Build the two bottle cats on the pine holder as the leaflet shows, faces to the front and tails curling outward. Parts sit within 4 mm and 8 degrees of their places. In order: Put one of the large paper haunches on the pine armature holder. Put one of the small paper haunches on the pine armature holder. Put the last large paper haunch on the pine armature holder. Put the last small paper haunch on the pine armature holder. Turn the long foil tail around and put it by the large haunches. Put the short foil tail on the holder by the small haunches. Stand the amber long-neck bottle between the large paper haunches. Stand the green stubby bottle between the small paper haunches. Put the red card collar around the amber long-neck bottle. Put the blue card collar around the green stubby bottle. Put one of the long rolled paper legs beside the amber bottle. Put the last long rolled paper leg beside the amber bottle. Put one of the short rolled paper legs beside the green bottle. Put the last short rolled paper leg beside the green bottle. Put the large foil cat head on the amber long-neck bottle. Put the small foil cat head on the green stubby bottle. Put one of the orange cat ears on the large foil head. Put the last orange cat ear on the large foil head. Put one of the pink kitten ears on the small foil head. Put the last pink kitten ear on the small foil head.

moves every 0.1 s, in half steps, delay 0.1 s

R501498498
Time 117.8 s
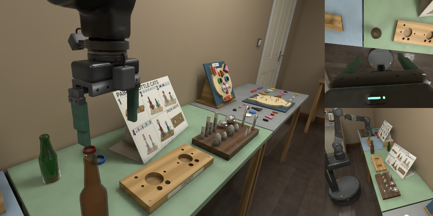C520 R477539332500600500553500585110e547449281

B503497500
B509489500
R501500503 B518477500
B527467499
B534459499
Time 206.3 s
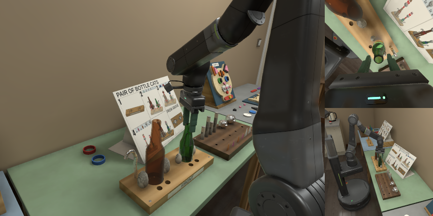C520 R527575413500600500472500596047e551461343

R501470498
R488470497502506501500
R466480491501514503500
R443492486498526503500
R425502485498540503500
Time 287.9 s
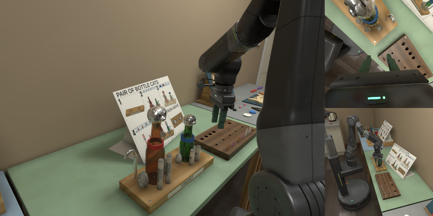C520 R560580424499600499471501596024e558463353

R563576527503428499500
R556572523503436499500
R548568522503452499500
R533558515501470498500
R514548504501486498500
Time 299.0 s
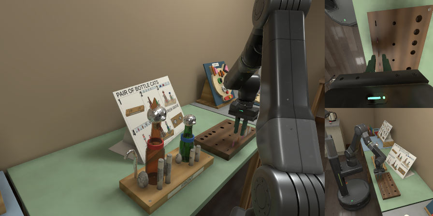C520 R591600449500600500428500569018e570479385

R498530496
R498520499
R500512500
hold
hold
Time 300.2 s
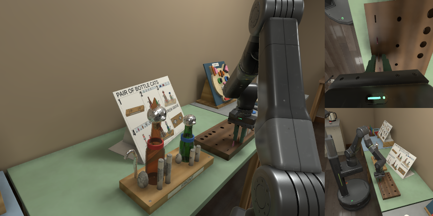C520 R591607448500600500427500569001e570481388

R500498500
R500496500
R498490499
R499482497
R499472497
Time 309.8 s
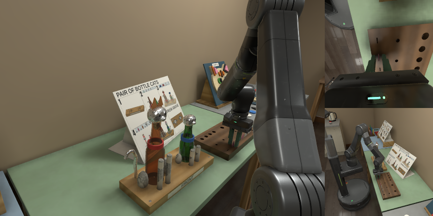C520 R583607439500600500428500569018e565477382

hold
hold
R499498497500500500482
hold
hold
R500500500
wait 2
R499496497
R499490497
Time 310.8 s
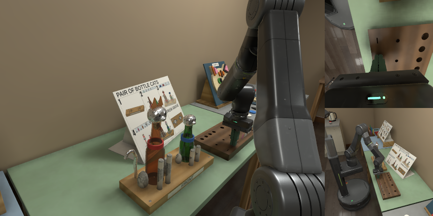C520 R583606439500600500428500569000e565477382

R500480500
R500468500
R490456494
R472446485
R452438475
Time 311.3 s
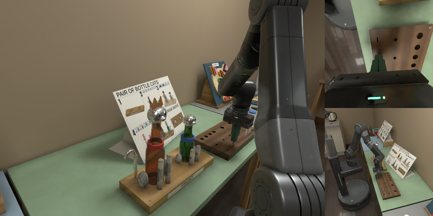C520 R580597438500600500428500569000e564472375

R437432469
R430430465
R427428462
R425428461
R422428462
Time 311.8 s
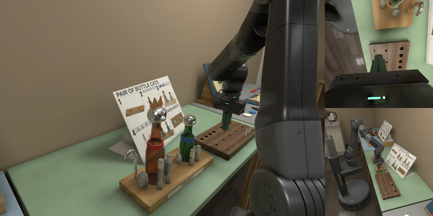C520 R564580430500600500428500569000e558464355

R421430461
R421430461
R421430461
R421432461
R421438461
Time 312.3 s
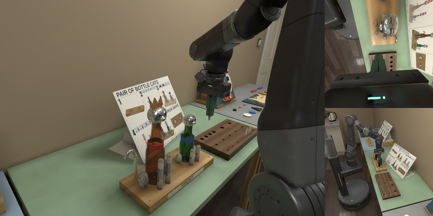C520 R543562420500600500428500569000e557460337

R424446463
R433458468
R447474475
R464494483
R484514492
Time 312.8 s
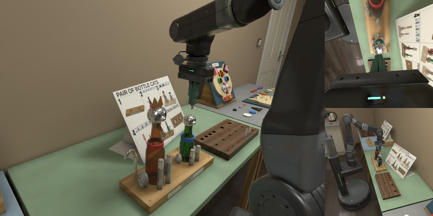C520 R525551411500600500428500569000e558459331

R497522498
R500520500
R500514500
R501508498
R501504498
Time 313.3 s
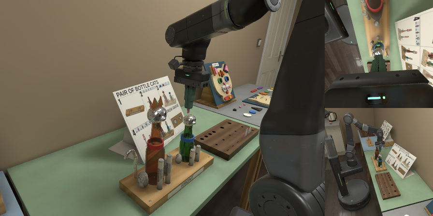C520 R525556411500600500428500569000e557459333

hold
hold
hold
R501502498
R501504498501500503500
R501506498
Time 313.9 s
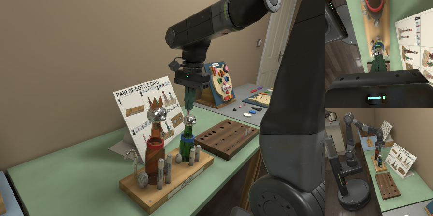C520 R525557411499600500428499569000e557459333

R501508498
R501512498
R501514498
R501514498
R498510499
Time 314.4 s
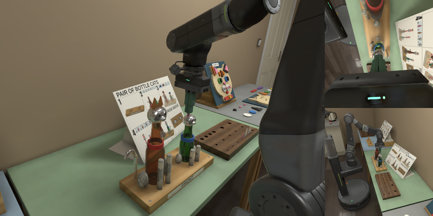C520 R525560411499600500428499569000e556459334

R498506499
hold
R501500498
hold
R501498498501500498514
hold
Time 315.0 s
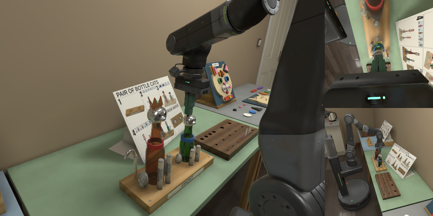C520 R525561411499600500428499569000e556459334

R501500498500500500500
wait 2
R498498499
hold
R500492500
R501482498
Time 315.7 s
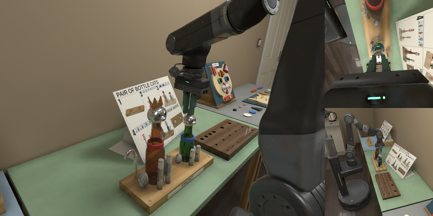C520 R525560411499600500428499569014e556459334

R501470498
R503464502
R522472514
R546488528
R568512542
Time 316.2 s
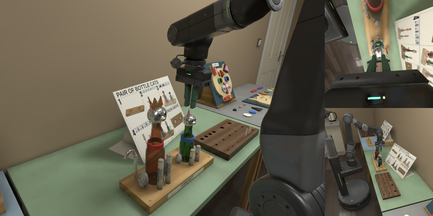C520 R530554414499600500428499569014e558459333

R579532551
R585544552
R586550550501500498504
R587552549
R586552550
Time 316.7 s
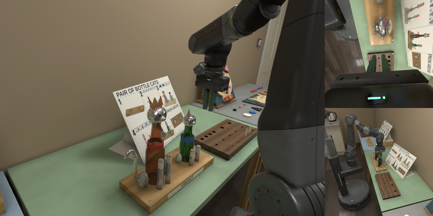C520 R550563426499600500428499569014e557461347

R585552549
R585552549
R585552549
R584554551
R582554550
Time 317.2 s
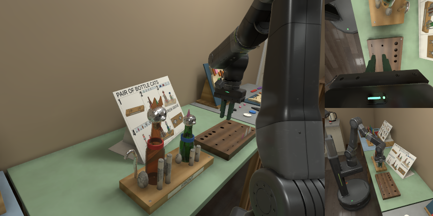C520 R575579442499600500428499569018e562468366

R582554550
R583554548
R580556549
R570560543
R555564533
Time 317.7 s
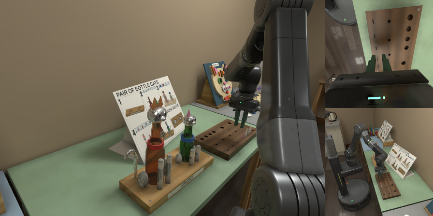C520 R596594455499600500428499569018e572480385

R532556517501500498500
R510542503
R500530500
R498522499
R499514497
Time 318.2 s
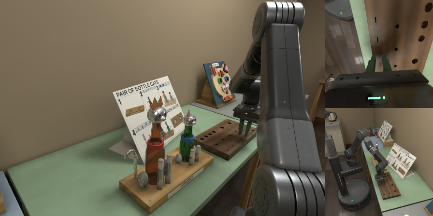C520 R600606458500600500428500569018e574486393

R499506497
hold
hold
hold
R498498499500500500482
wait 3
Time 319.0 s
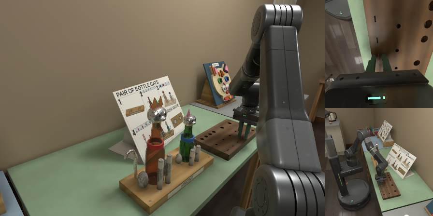C520 R600607458500600500428500569018e574486393

hold
hold
R499496497
R499490497
R501478498
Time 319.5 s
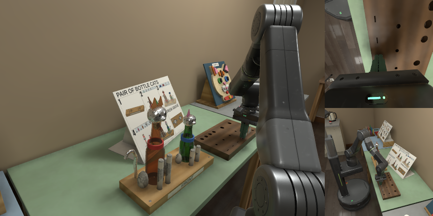C520 R600606457500600500428500569000e574486393

R501468498
R488458493
R466450479
R445440467
R432436458
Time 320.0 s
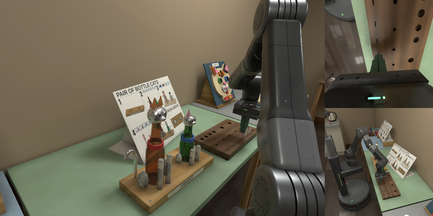C520 R594594454500600500428500569000e570478384

R425436454
R420438454
R419438453
R418440450
R418440450
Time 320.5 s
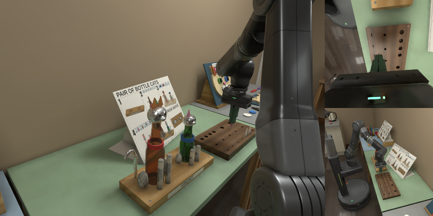C520 R573578441500600500428500569000e561467365

R418442450
R418442450
R418442450
R418444450
R416444449
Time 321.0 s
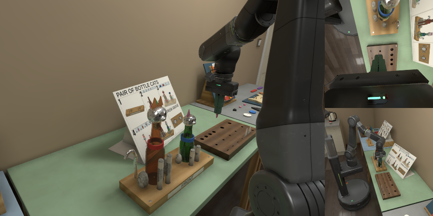C520 R551563428500600501428500569000e557461346

R416446449
R415448448
R424458456
R439474465
R461496479
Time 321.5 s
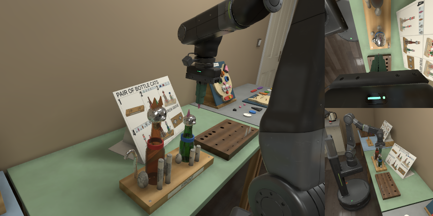C520 R532551416500600501428500569000e558459333

R483514490
R497524498
R500520500
R500512500
R500506500
